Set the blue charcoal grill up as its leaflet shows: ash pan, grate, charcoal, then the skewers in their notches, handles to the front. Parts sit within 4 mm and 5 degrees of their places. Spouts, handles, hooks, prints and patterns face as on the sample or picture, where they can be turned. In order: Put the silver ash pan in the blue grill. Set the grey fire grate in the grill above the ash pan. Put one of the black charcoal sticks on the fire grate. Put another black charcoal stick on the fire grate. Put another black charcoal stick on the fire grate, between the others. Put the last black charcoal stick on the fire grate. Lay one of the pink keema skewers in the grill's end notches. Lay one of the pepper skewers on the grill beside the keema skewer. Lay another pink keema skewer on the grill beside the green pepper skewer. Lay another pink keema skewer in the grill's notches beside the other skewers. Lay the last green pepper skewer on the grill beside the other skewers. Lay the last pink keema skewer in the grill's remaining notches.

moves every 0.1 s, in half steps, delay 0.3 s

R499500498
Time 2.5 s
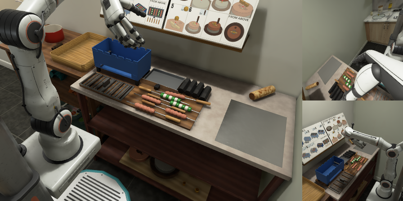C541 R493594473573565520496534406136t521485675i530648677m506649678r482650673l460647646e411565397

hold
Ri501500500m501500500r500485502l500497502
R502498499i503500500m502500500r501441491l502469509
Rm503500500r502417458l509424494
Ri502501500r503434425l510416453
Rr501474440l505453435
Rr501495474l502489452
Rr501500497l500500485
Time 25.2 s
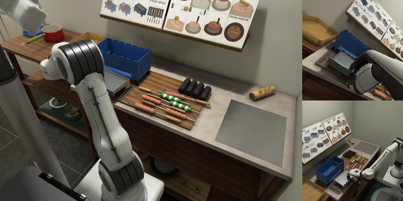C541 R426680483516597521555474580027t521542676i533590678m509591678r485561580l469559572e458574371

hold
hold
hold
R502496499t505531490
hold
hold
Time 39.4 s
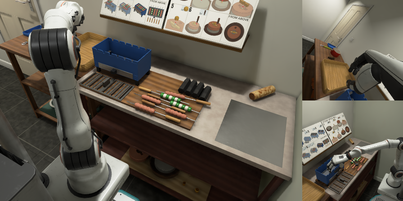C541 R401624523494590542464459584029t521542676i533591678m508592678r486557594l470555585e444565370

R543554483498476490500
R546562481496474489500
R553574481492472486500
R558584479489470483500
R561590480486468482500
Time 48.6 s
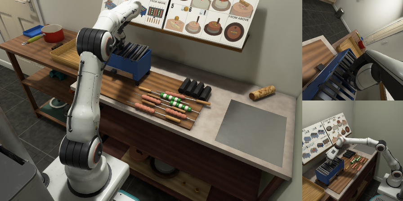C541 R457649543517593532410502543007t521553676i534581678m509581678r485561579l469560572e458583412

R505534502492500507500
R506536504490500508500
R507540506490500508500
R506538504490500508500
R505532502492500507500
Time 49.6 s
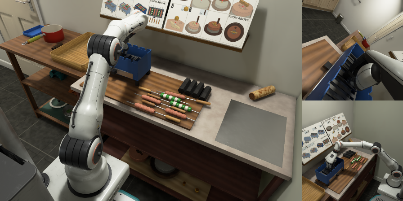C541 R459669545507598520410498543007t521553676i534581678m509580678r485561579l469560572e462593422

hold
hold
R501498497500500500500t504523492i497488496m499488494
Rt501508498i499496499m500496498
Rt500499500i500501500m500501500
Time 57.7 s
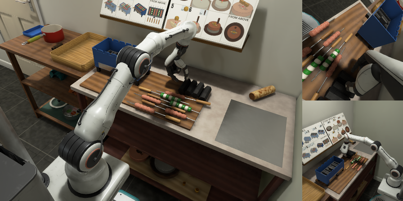C541 R548681505546588487422547542024t521534676i522598678m509562606r486557594l470556584e488603419

R509540494501498502500
R507534495
R507524495
R503510497
hold
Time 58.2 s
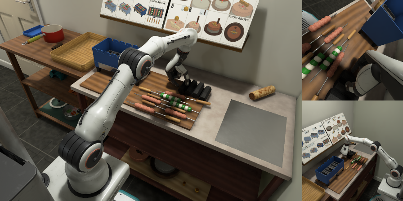C541 R550691504546588487421547540024t521534676i522598678m509562606r486557594l470556584e489605420

hold
R501502497t500503500i500498500
Rt500505500i500495500
hold
Rt500506500i499495500
Ri499500500
Rt500507500
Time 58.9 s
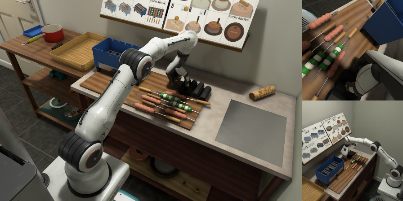C541 R550693504546588487422547541023t521534677i522596678m509562605r486557594l470556584e490606420

Rt500508499
Rt500509499
Rt500509499
Rt500509499
Rt500509499
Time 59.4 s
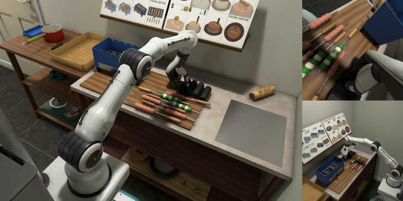C541 R551692504547588487422548540021t521536678i521596679m509562606r486557594l470556584e490606420

Rt500510499
Rt500510499i501499500m499500500
Rt500511498
Rt500512498
Ri500499499
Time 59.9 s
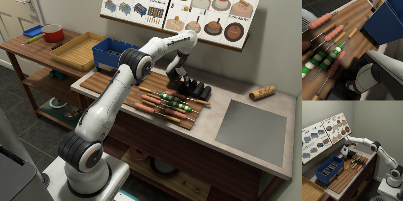C541 R551692504547587487422548540020t521538678i521596679m509562606r486557594l470556584e490606420

hold
Rt500510498
Rt500510499i500499500
R500510496i500500499
Rt500505499i500499500
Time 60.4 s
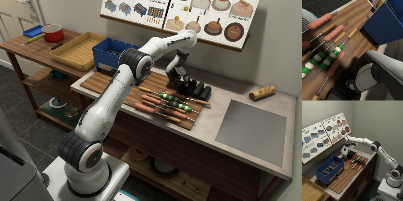C541 R550692504547587487422548541016t522542678i522597678m508562606r486557594l470556584e490605420

Rt501511496i501492498m500500498r500500498l500500499
R501508497t501510497i500493499m501500496r500500497l500500498
R499490496i500493499m501500496r500501497l500500497
R491466499501500504500m500500497r500501497
R473438507505500507500
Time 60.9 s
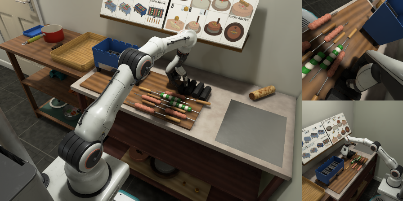C541 R550692505547587487422548540013t521545677i522596678m508562604r486557593l470556584e489605420

R452422515509500507500t500504499i500497499m500500499
R438418518511500506500t500504499i500497499m500500499r500500499l500501499
R433420521512500508500t499499501i499500501m500500505r500499505l500500504
R435426520514498507500t499498502
R461456509510498504500t499499501i499500501
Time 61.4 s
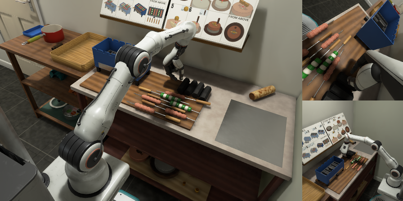C541 R543679507543590491420543542000t522554675i523589677m509562600r486558589l470556581e487601418

R486484502t500503500i500496500
Rt500504500
R499498498500500500500i501495500
Rt499503500i500496500
Rt499503500i500496500
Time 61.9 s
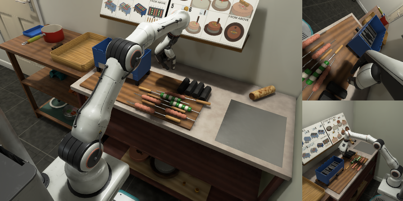C541 R532666511540592499418536545000t522555676i522588678m509562605r486557594l469556585e481593414

R501500497i500496500
Rt500494500i500499500
R509508494497500499500t500487500i499505500
R520518490497500497500t501482500i499512500
R533534487492500497500t500482500i499516500
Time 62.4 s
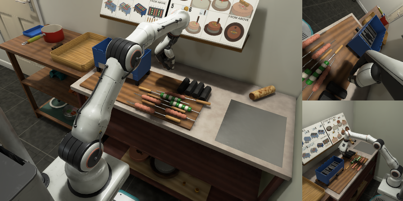C541 R532666511540592499418536545000t521559677i523582678m509562605r486557594l469556585e481592414

R543542483489500494500
R543546485489500494500
R541542484491500493500t500498500
R533532487491502495500
R522520491494502496500
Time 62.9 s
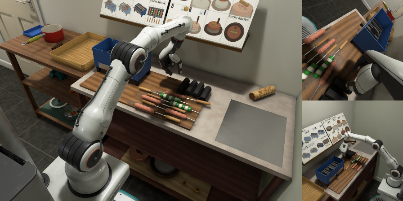C541 R540674508543590493420542542023t521536677i522598678m509562605r486557594l469556585e484597416

R510510494
hold
hold
R499498498
hold
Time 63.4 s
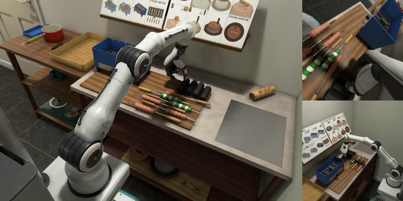C541 R546681506546588488421547540024t521535677i522598678m509562605r486557594l469556585e487603419

hold
R504516499500498500500
R507532497
R511542496499498498500
R509538494
R507534495
R505524496
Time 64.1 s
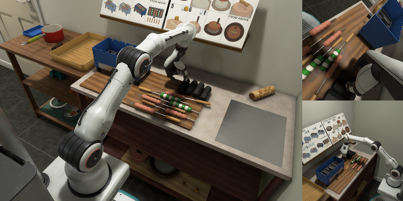C541 R547685506546588488421547539024t521535677i522598678m509562605r486557594l469556585e488604420

R503512497
hold
hold
hold
Rt501505500i500496500
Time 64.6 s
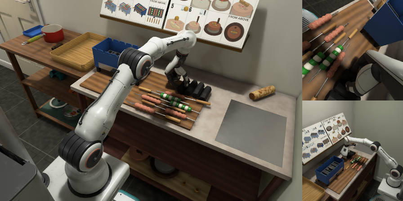C541 R549693505547588488421548539024t521535677i522598678m509562605r486557594l469556585e489605420

hold
Rt500505500i499495500
Rt500504500i499500500
Rt499500500
Rt501508498i502489498m500500498r500500498l501500498
Rt502518495i503479494m500499495r500500496l501500496
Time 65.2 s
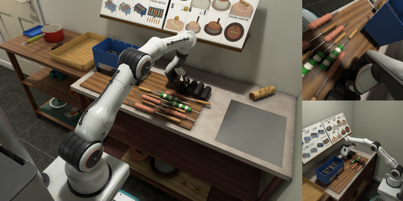C541 R549693505547588488421548539018t522539677i522595678m509562605r486557594l469556585e489605420

Rt502526492i504472491r500500496
R496486500m500500495r500500496l501501496
R492466501503500501500t503527492m500500495r500500496l501501496
R481444506503500503500t503526492m500500496r500500496
R461430509507500506500m500500496r500501496l500501497
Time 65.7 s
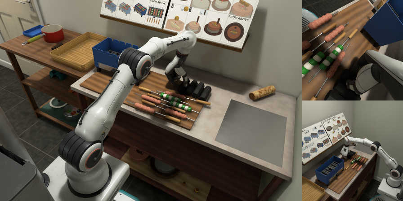C541 R549693505547588488421548539014t521541676i522593678m509561601r486557590l470556581e489605420

R442424517509500507500m500500496r499501496l500501497
R435418520509500507500m500500496r499501496l500501497
R431418521512500508500m500501496r499501497l500501497
R430424520518500508500
R428426518523498508500m500502498r500502498l500501498
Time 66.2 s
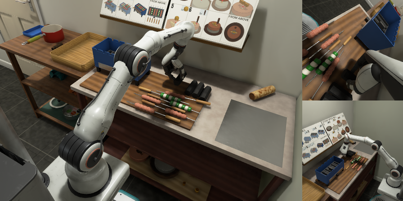C541 R541679508544590493419543541014t521542676i521593678m509562594r486557584l470558576e485599417

R422426521526498507500
R423434523526498507500
R419438524527498508500r499502499
R418442527527496513500
R418446527523496514500
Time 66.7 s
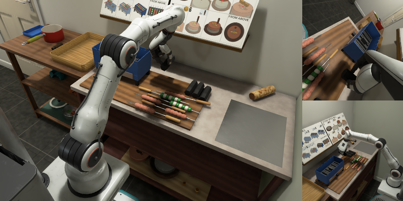C541 R522658515538592509417530546015t522542676i521593678m509564589r486559580l469559572e475586409

R417452529519494516500
R411458531518494519500
R411466531515494522500
R409474532513494523500
R407482536509494522500
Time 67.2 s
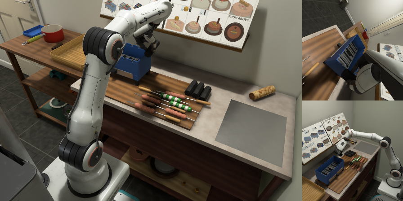C541 R498643525528591530413511548015t522542676i521593678m509564589r485561579l469560572e467578400

R405490538505494524500
R405496538501494523500
R409504537495496524500
R405512538488496524500
R408518539486496523500
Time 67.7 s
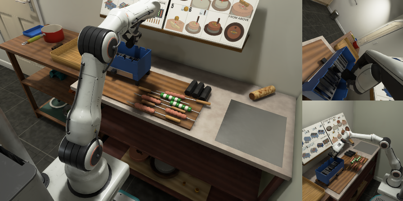C541 R472637535508592539411489544015t522542676i521593678m509564589r485561579l469560572e463578403

R411522536487498520500
R418524531488498518500
R436520524493500514500
R455516516496500510500
R473508509499500507500
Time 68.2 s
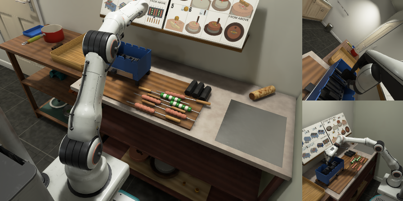C541 R446641546488595528413476544015t522541676i521593678m509564589r485561579l469560572e461588417

hold
hold
hold
hold
hold
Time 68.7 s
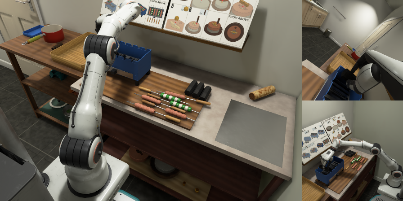C541 R434646551481595523415472545015t522541676i521593678m509564589r485561579l469560572e459594423

R503498497
hold
R503496497
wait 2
R503518497503498503500
R503538497507494506500
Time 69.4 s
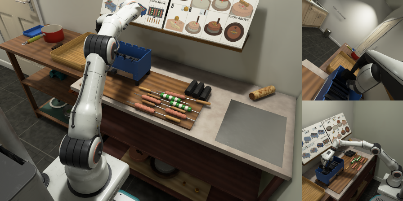C541 R435645550480595524415471545015t522541676i521593678m509564589r485561579l469560572e459593423

R502552499
R496552500503498503500t501527491
R494554500
R494550500
R496546500
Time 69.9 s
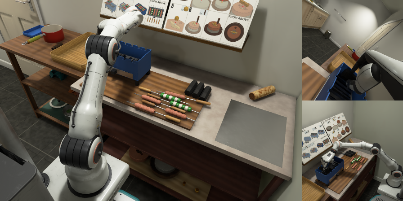C541 R435654551477594526415468542015t522541676i521593678m509564589r485561579l469560572e460594424

R496538500
R496528500
R496520500
R499510496
hold
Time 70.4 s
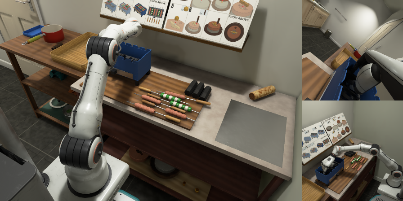C541 R433667552477594526415467541015t521542676i521593678m509564589r485561579l469560572e460596426

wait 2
R501498497t501520494i503480494
Rt500507499i501493499
Rt500499500i500501500
Rt500499500i500501500
Rt500498500i500501500
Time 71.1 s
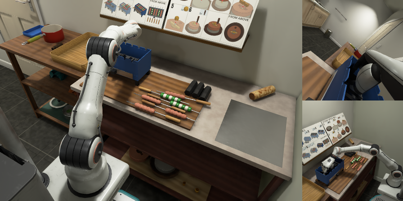C541 R433670552477594526415467541015t521542676i521593678m509564589r485561579l469560572e460597426

Rt500497500i500501500
Rt500496500i500502500
Rt500495500i500502499
Rt500495500
Rt500495501i500499500r501500500l499500500
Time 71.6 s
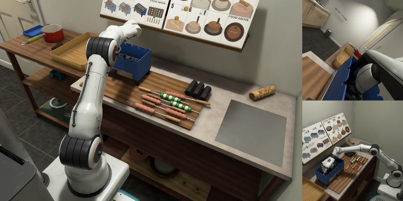C541 R432670552477594526415467541018t521540676i521596678m509564589r485561579l469560572e459597426

Rt500495501
R503498497
hold
R505498496t500495501r499500500l501500500
R507496495
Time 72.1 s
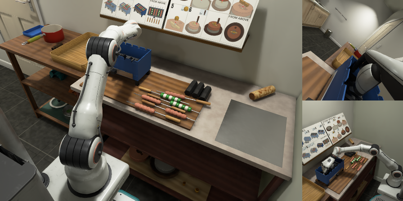C541 R433669552477594526415467541021t521538676i521597678m509564589r486561579l468559572e459597426

R507496495t500495501
R507496495
R505492496t501495501
R503482497t501497500m500499503r500499502l501500502
R506464493t500501500m500499506r500500504
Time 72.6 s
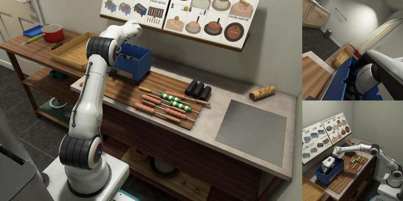C541 R434669551477594526415467541022t521537676i521597678m509564589r486561579l468560572e460597426

R511448491i500501500m500498510r500499505l502496505
R513428490t500502500m500497506r501495506l502495506
R516418491m500498506r500497506l501498507
R531416485503500497500m499500503r500498505l500500505
R551424477505500491500m499500503l500501504
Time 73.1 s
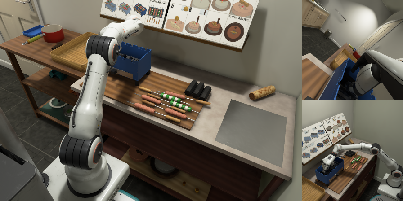C541 R436661550477594527415467541024t521534677i521598678m510561598r486559584l469557576e460595424

R573444466509502485500m500501503r500500503
R589462460514502481500l501500502
R599478456516502481500m500501502r500501502
R601488455515504479500m499501502r500501502
R599498456509504479500
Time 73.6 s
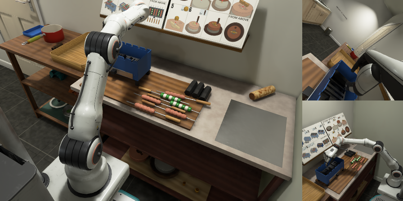C541 R449643545485593532413472541023t521534677i521599678m509560603r486556592l469556584e462588417

R599504458504504479500
R600512460500506478500m500501501
R598516458495506478500
R598522458493506477500
R596526461491508478500
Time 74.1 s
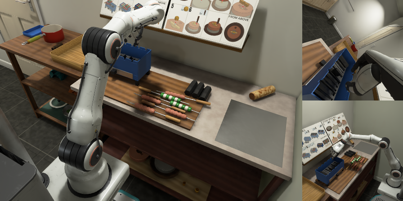C541 R476641534503591542410484541024t521535677i521599678m509561604r486557594l470556585e465579404

R593530463488508481500
R595534462486506482500
R593538464484506481500
R592540465480506482500
R592544467477506486500
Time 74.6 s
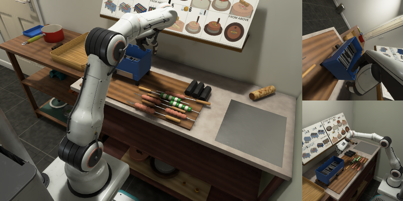C541 R504648523522591535412504547024t521535677i521599678m509562605r486557594l470556585e469578400

R591548468474506489500
R589552469470506490500
R585554470470504490500
R584558468472504490500
R580562470476504488500
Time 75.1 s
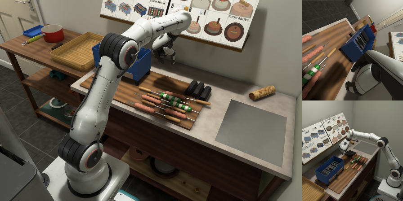C541 R529660513535593515416524548024t521535677i521599678m509562605r486557594l470556585e478585405

R577560471478504487500
R568554475482504488500
R550540480487502490500
R533528485491500493500
R515512494
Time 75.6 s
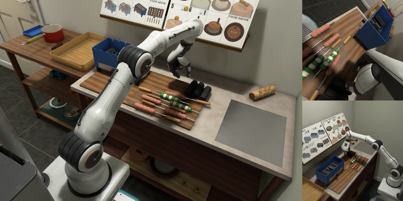C541 R551676504543590492420542543024t521535677i521599678m509562605r486557594l470556585e489600416

R504504499
hold
hold
hold
hold
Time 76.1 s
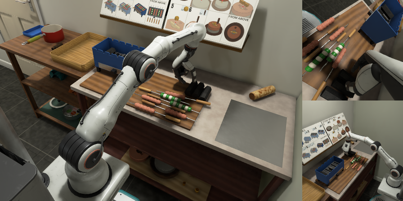C541 R558681501546588487422547541024t521535677i521599678m509562605r486557594l470556585e493607419

R497496499
hold
R497498499
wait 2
R502516495i500500501
R505534491500502500500i500500501
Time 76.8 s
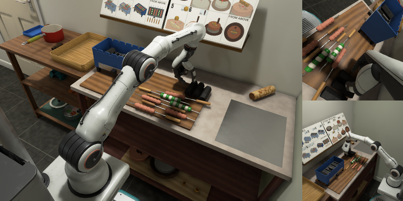C541 R558681501546588487422547541024t521535677i521599678m509562605r486557594l470556585e493607419

R507544491i500499500
R506540493i500499499
R507534495
R505524496
R503512497502500499500
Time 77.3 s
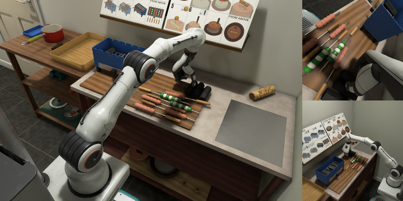C541 R559688500546588486422547542024t521535677i522599679m509562605r486557594l470556585e494607418

hold
Rt500499500
hold
hold
hold
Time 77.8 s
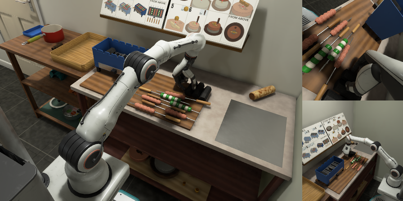C541 R560693500546588487423547542024t521535677i522598678m509562605r486557594l470556585e494608418

hold
R501500497
hold
Ri499501500
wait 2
Rt500505500i500496500
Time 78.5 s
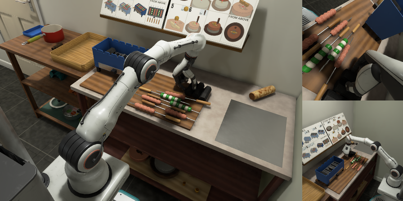C541 R560693500546588487422547542024t521534677i521598678m509562605r486557594l470556585e494608418

hold
R499500498t500505500i500496500
R497496499t500504500i500496500
R496478500t500499500i500496500
R488458503t500505499i500495499r500500499
R469438508501500502500t501515496i502486496m500500496r500500496l500500497
R447432513502500506500t502526492i503476492l501500496
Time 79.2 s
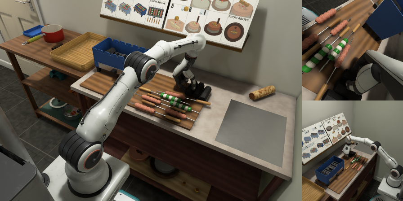C541 R560693500546588487422547542018t521539677i522595678m509562605r486557594l470556585e494608418

R434432518502500506500t502523493i503479493m500500495r500500496l501501496
R428430520502500506500t499488504i498512504m500500504r500500503l500500503
R424430524504500505500t499489505i498511505
R427434523504500505500t499493504
R456460514503500503500t500503501i500499501
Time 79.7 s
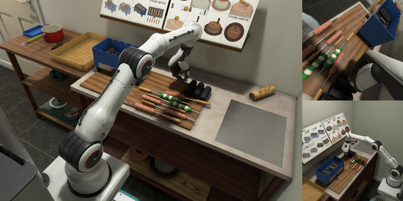C541 R550679503544589488421544543000t523559672i524575673m509562601r486557590l470556581e489602417

Rt500506500i500497500
R501502497t499506500i500496500
Rt499505500i500496500
Rt500504500i501496500
Rt500504500i500496500
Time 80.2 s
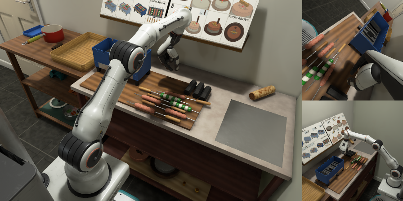C541 R536666508542590491420541544001t522552677i522585678m509562606r486557594l470556585e483596416

R499498498t500504500i500496500
R503502497t500492500i499503500
R517512493499500498500t500486500i499510500
R533524487497500497500t500481500i498515500
R551536482497502497500t500483500i499516500
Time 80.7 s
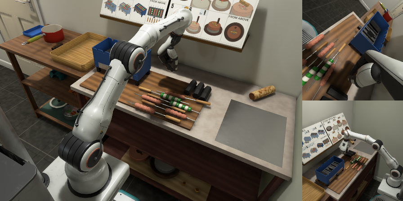C541 R536666508541591491420541544000t521559677i523579678m509562606r486557594l470556585e483596416

R561544480496502495500
R560544478496502495500
R551538482496502495500
R540528486
R526518490499500496500
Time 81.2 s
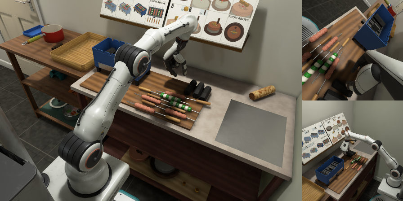C541 R546674505544589488421544543022t521536677i522597678m509562606r486557594l470556585e488601418

R511506496
R503500497
R499498498
hold
hold
